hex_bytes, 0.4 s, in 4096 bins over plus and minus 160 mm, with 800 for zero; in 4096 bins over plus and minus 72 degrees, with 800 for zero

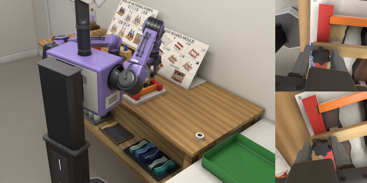R 120 863 1665, 0 100 0, -83 0 -55, 44. L -111 864 1654, 0 100 0, 83 0 56, 44. Base. Camera 958, 2 51 86, 100 -4 0

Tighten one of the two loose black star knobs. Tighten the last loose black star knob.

7FB80B8058028022D58908027FB8078007FE2D5890800800800
